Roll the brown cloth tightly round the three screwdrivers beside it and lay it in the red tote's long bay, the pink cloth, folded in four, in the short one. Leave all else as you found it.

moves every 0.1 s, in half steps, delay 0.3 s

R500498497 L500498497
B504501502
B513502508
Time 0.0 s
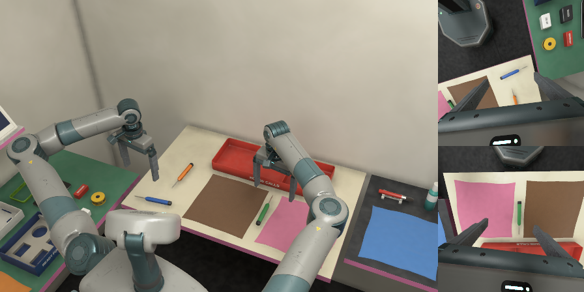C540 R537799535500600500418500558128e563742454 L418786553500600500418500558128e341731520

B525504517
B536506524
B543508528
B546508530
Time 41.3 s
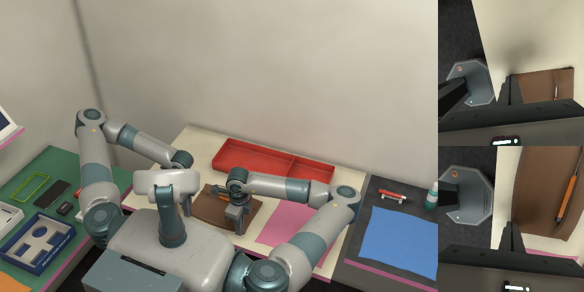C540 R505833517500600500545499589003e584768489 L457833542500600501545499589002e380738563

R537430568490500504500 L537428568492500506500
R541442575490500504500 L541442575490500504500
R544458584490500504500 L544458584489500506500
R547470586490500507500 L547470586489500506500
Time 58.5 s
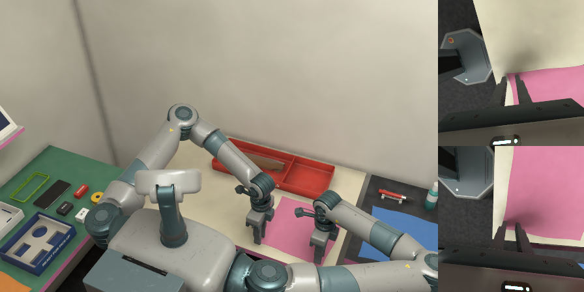C540 R571832485500600499549501587024e623760419 L522832507500600500549500587024e459733554

hold
R497504500500500500490 L497504500500500500475
R497504500500500500490
R497504500500500500490
hold
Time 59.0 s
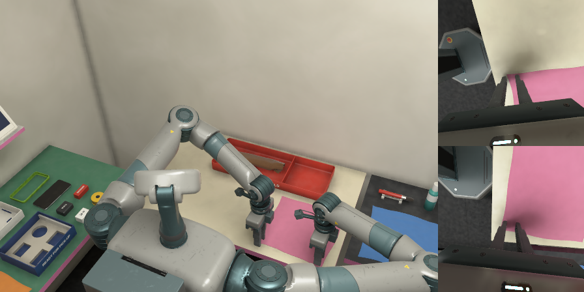C540 R571833485500600500549500587024e623761419 L522833507500600500549500587024e459733554

R497504500500500500490
R499504499500500500493
R499504499500500500494
hold
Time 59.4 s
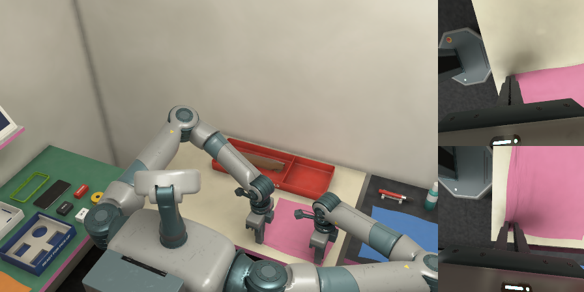C540 R571833485500600500549500587015e623761419 L522833507501600500548499587002e459733554

R499504499500500500495
L496504499
hold
hold
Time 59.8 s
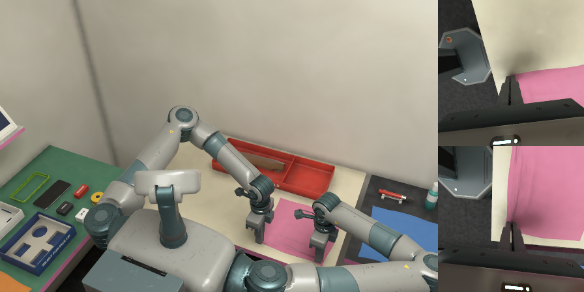C540 R571833485500600500548500587002e623761419 L522833507501600500548499587002e459734554

R503476506499500501500 L510478521497500503500
R508450517496500501500 L524450547
R520426537493500504500 L535426567493500504500e482472504
R528416554490500504500 L538416572490500504500e483470503
R537420568490500504500 L541422578490500504500
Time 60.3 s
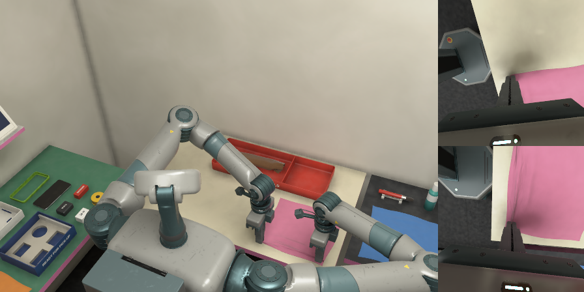C540 R572830486499600499549501587002e623760419 L524830510499600499549501587002e458733555

R544430581490500504500 L547430584490500504500
R549448589490500504500 L549448589492500506500
R552466595489500506500 L552468595490500507500
R554490596489500506500 L554492596489500506500e542536486
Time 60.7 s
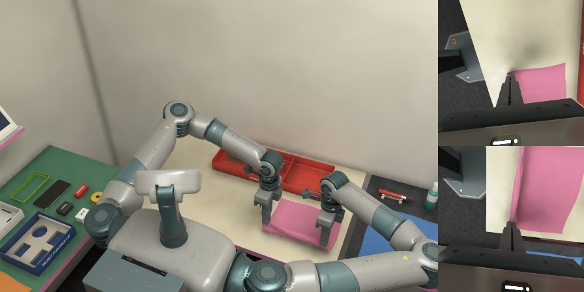C540 R577818496496600494548507587002e622755427 L531818523497600494548507587002e456729555

R552514595489500506500 L552514595489500506500
R551536591489500506500 L549536592489500506500
R548554585489500506500 L545552585489500506500
R541564572489500506500 L539564574490500507500
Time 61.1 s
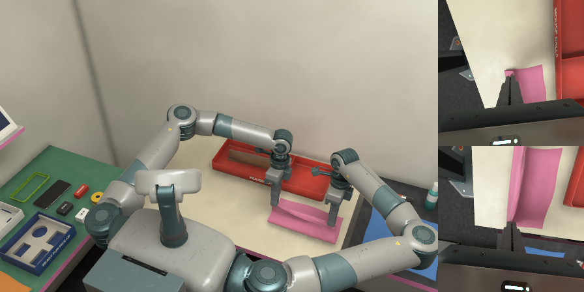C540 R585814510493599487548514586002e620753437 L539814536493599488548514587002e459732554

R534568559492500503500 L532568561492500506500
R525562545494500500500e470524555 L525564545
R518554533 L517554531
R511534520 L508534517
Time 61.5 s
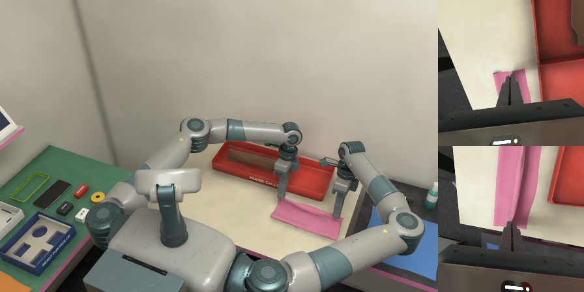C540 R593824525488597480547524585002e613758454 L547824551489597479547523585002e471745548

R504516510500500500510 L501518510501500499510
R500504503500500500500
L497502500
hold
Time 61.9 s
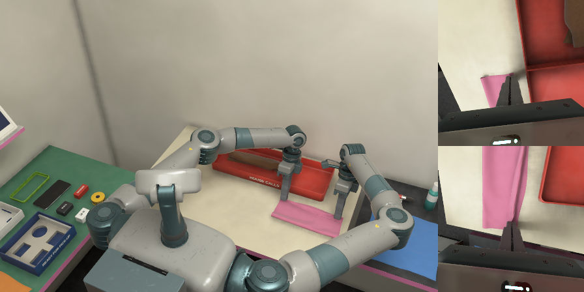C540 R596831530488597478547525585012e610760459 L550831556488597479547524585012e476752545

L497496500
R504490510503500497500 L504488510503500500500
R510478518506500497500 L508478520506500497500
R506456511513498493500 L503454517513500493500e490462507
R497438497518496490503 L489434506520500489506e455432534
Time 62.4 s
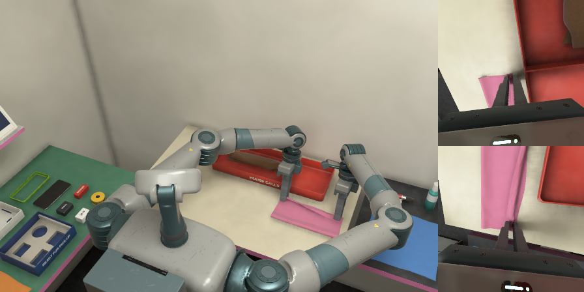C540 R596831530488597479547524585012e610760459 L550831556489597479547524585012e477752544

R490440484521482490500 L453430504520500489500e421424556
R489456480517462494504 L417444510514500492512e395436565
R490478482510444499500 L387464522e381450565
R493492484506434500503 L374478532504500496518
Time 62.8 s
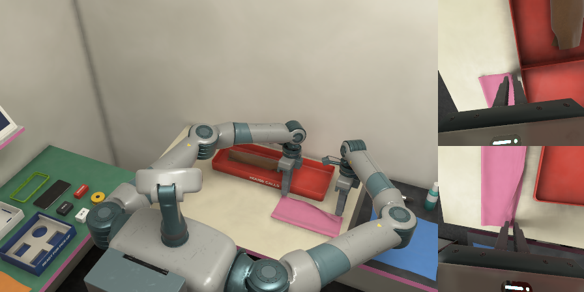C540 R597824531493599487546515588015e613756455 L549823559493599488548514586012e471743548

R492500483504432501500 L370482534503500497500
R490502479504432501503 L366482532503500497506
R489502477506432503500 L367482531503500497500e370480539
R490502479506432503503 L366482532504500499506e373480531
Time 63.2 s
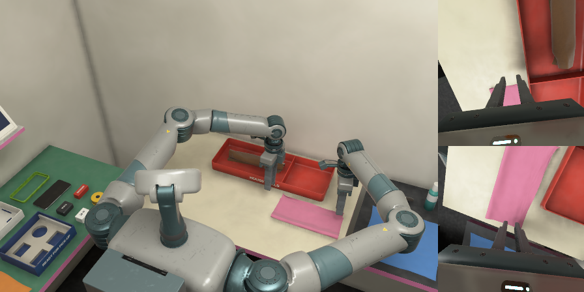C540 R596821528498600490514510598020e615755451 L531818563496600492549509587030e450735559

R489502480506432503500 L366484532e374484524
R490504479504432501500 L367486534504500499506e373484517
R490504479506432500500 L367484534
R489504477506432500505 L368484532504500499506
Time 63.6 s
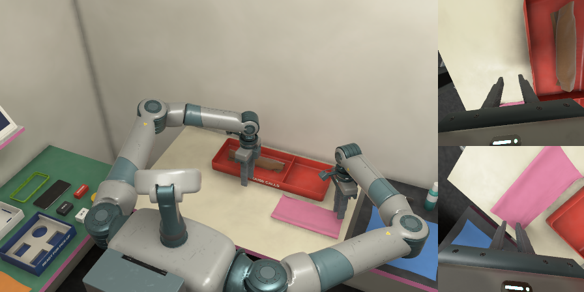C540 R595822525499600493476507597026e616756447 L509815568497600495549506587042e428731564

R487504479506432503500 L368484532504500499500
R490504479504432501503 L368484532504500499506e374496493
R490504479504432501500 L367484534e374498487
R489504480506432500500 L368484532504500499500e376496480
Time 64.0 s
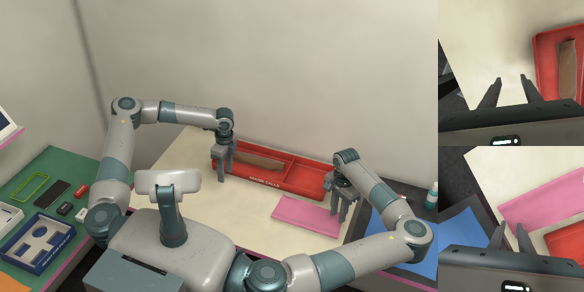C540 R593823522501600496441503581031e618756443 L488813574499600498549503587054e406729565

R492502483504448501500 L397488524
L438492511
R497500494501486501500
L493498501
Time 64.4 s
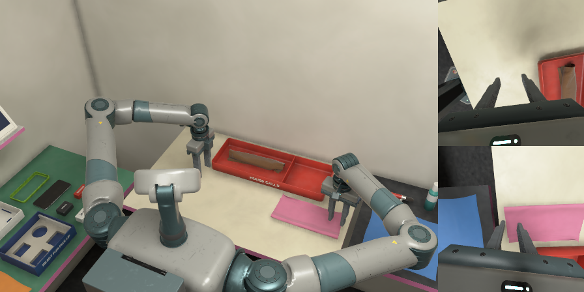C540 R592824519501600500416501554034e619757438 L467811579500600500549500587060e385728563

hold
hold
hold
hold
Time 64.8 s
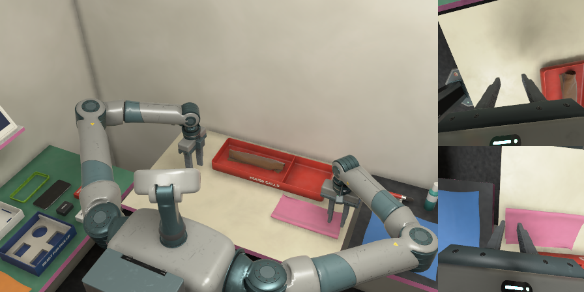C540 R591824518500600500413500549034e620757438 L464811580500600500549500587060e382728562

R497498500 L499498499
L499498501
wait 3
R508514506500494500500
R518532513500488500500
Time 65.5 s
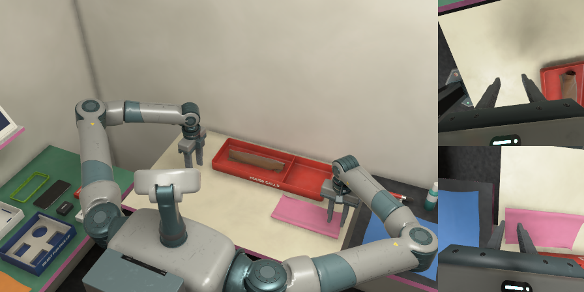C540 R591824518500600500413500549034e620757438 L464811580500600500549500587060e382728562

R518544513
R514544509
R504532501
R500520500
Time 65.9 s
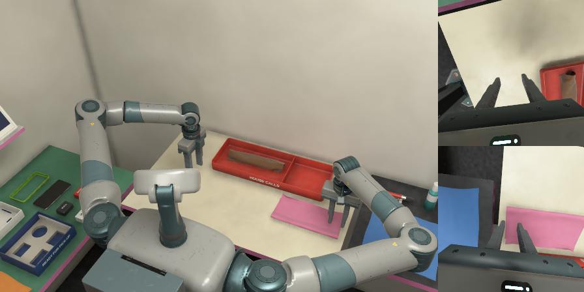C540 R593828520500600500411500545034e619759439 L464811580500600500549500587060e382728562

hold
R499504499
hold
R499502499500500500466 L499498499
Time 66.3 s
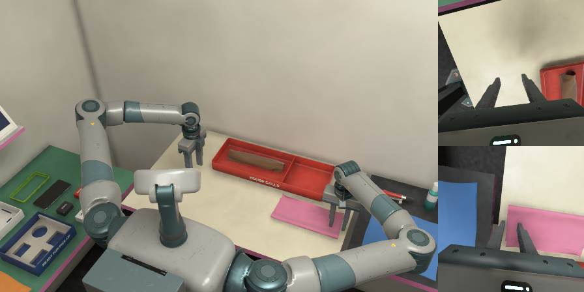C540 R594832520500600500410500544034e619761439 L464811580500600500549500587060e382728562

hold
hold
R500502497
hold
hold
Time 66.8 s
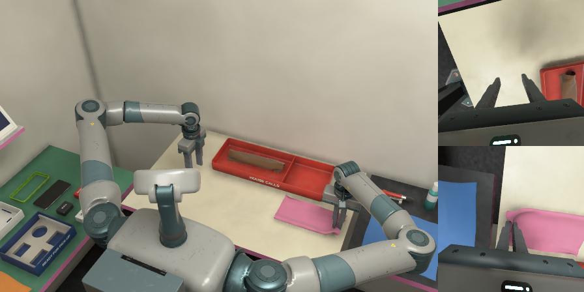C540 R594833520500600500410500544004e619761439 L464811580500600500549500587060e382728562

R483470506497500494500
R465438516493500487500
R442416527489500480500e472452588
R431412532486500475500e460446607 Le504502501
R421422537484500470500e449444622
R414434541486500469500e433428629
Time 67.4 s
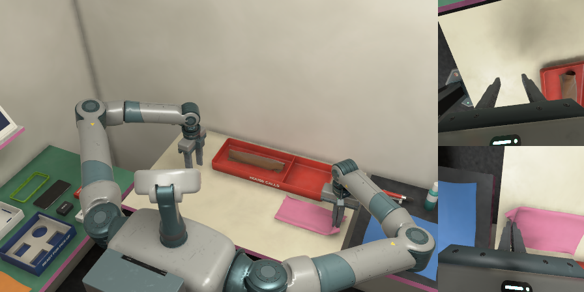C540 R591827522504600498410504544004e617757445 L464810580500600500549500587060e382728562

R407452542484500467500e415414638
R404472545484500467500e398408641
R404494545483500469500e384422638
R404514545486500469500e371440634
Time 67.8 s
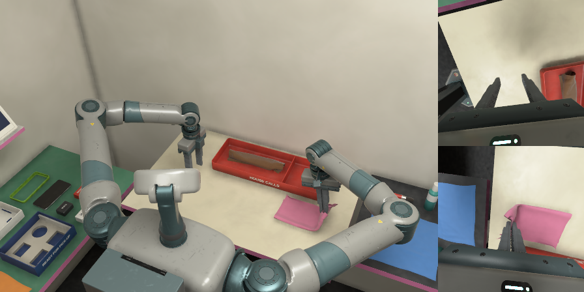C540 R578816528520598490412522543004e608746465 L464811580500600500549500587060e382728562

R408534544486500469500e365472626
R414548541487500470500e361490616
R424558537487500473500e363506603
R435560531489498477500
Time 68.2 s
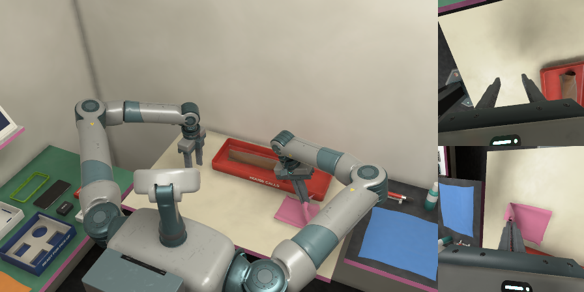C540 R562815536537591482418541540003e588735486 L464811580500600500549500587060e382728562

R449556523492498480500
R463548514494498486500
R479532507497500492500
R492514503499500496513
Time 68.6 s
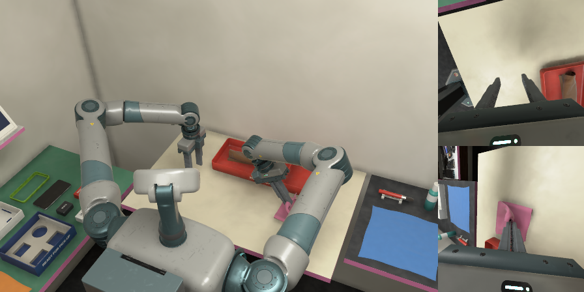C540 R550824542550583475426556536003e567737501 L464811580500600500549500587060e382728562

hold
R499496499501500501500
R486486506506500508500
R477476508508500517503
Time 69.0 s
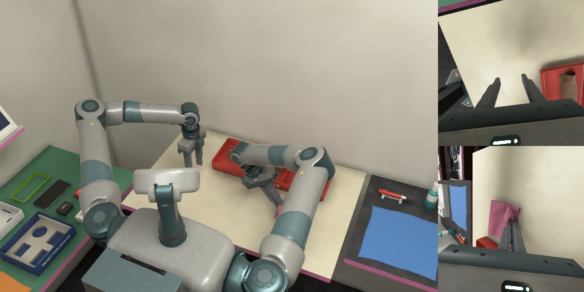C540 R546830543554579473429561535015e562741504 L464811580500600500549500587060e382728562

R492458503514500528500
R517448492518500535509
R545458480523500542500
R564478470523500545509
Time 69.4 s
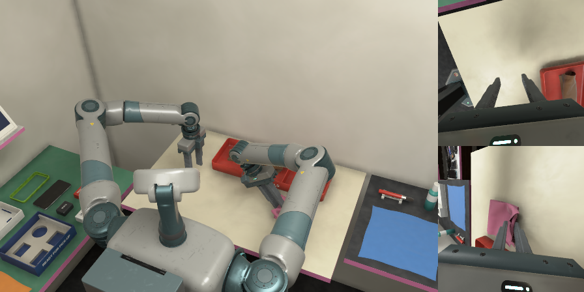C540 R544828545550583475425556536019e565738502 L464811580500600500549500587060e382728562

R574496466523500545500
R578502468523500545509
R578504468523500545500
R574502469521500544500
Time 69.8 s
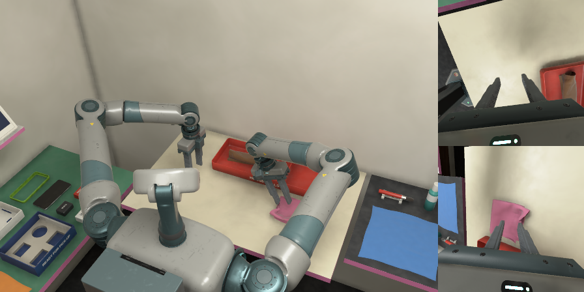C540 R549822543533593485416536541037e581734492 L464811580500600500549500587060e382728562

R555502476514500531500
R531498486508500517500
hold
hold
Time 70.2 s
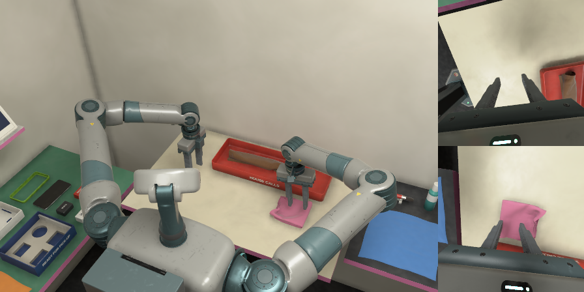C540 R563823537505600498410506544046e606740466 L464811580500600500549500587060e382728562

hold
hold
hold
hold
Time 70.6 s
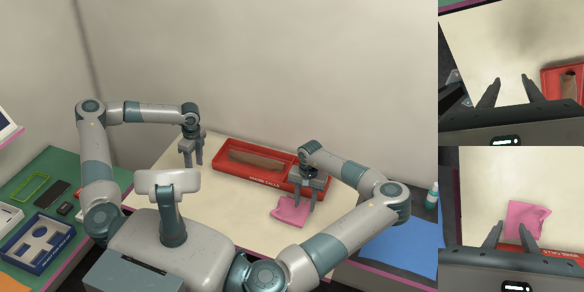C540 R566823536500600500410500543046e608740464 L464811580500600500549500587060e382728562

R499500499
hold
R500500497
L500498497
hold
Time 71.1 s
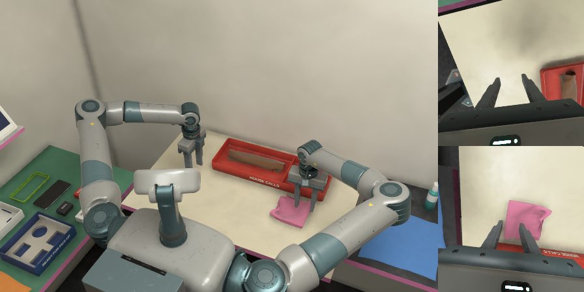C540 R566823536500600500410500544046e608740464 L464811580500600500549500587060e382728562

hold
R500522494e497506506
R501542493e500518503
R501554493
R500548494
R500532497
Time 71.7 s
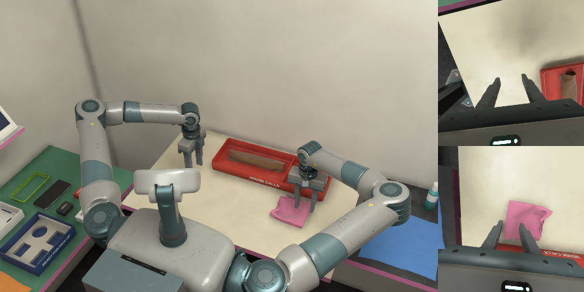C540 R566826536500600500410500544046e608741464 L464811580500600500549500587060e382728562

R500518497
hold
hold
hold
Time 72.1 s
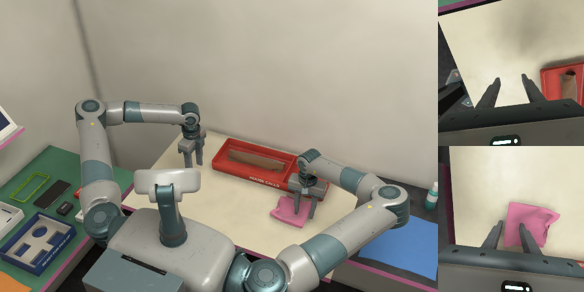C540 R566832535500600500410500544046e608745464 L464811580500600500549500587060e382728562

R499502499500500500460
R499502499500500500460
R500502497500500500468
hold
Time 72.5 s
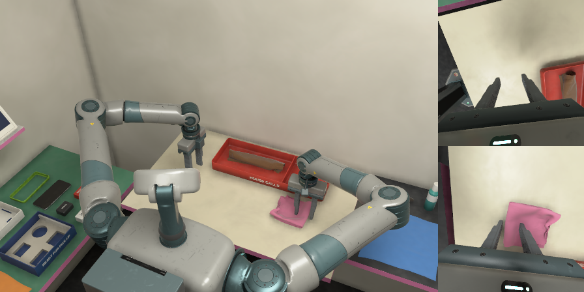C540 R566832535500600500410500544032e608745464 L464811580500600500549500587060e382728562

hold
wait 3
R494476500
R489450503
R479422510
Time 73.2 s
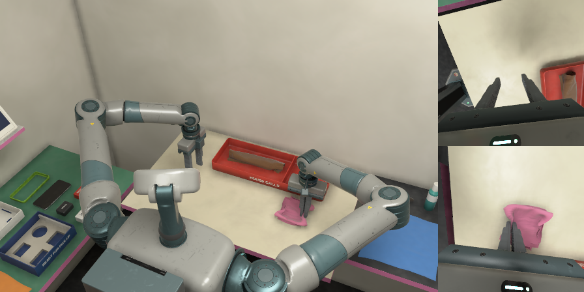C540 R566832535500600500410500544004e608745464 L464811580500600500549500587060e382728562

R472406511
R463396517
R459392518e473442527
R462390530e466440534
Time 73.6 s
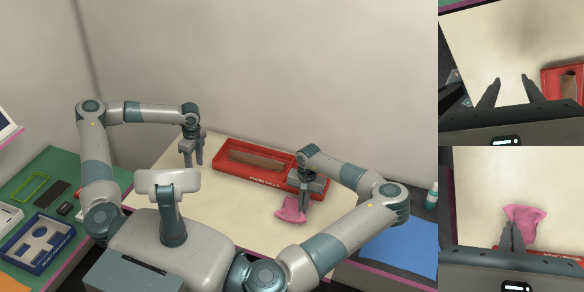C540 R563823537500600500410500544004e607740465 L464811580500600500549500587060e382728562

R470392541e462446538
R486400559e456454544
R498414575e449464554
R504438595
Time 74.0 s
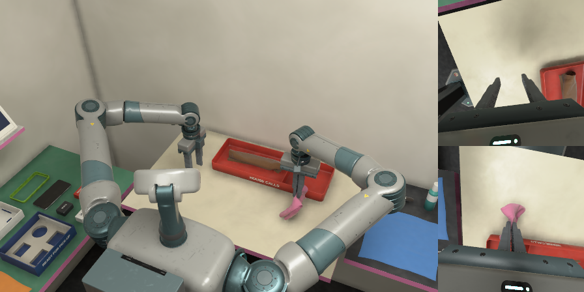C540 R557805541500600500410500544004e602730469 L464810580500600500549500587060e382728562

R503462607501502501500
R503486616
R500498619
R498506620501502499500
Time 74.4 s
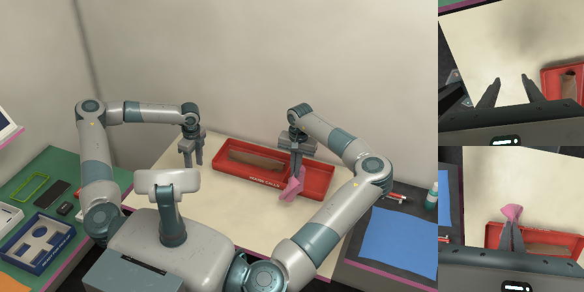C540 R557794556499600499410500544004e593726478 L464810580500600500549500587060e382728562

R498506617
R498506603503502497500
R500506588
R501504575
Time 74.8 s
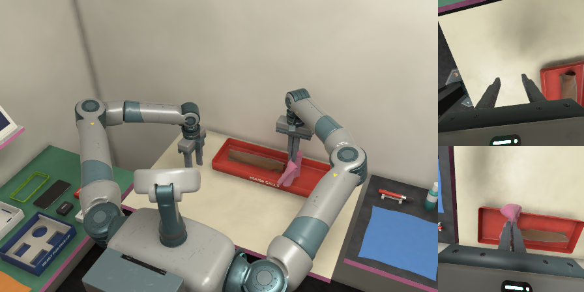C540 R557794575498600499411499545004e578729493 L464811580500600500549500587060e382728562

R501504558
hold
R501502513
hold
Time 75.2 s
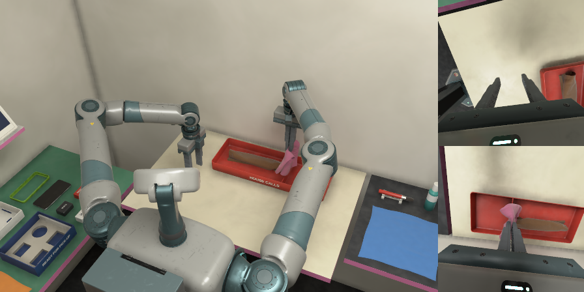C540 R556795589499600499411499545004e560733504 L464811580500600500549500587060e382728562

hold
hold
hold
hold
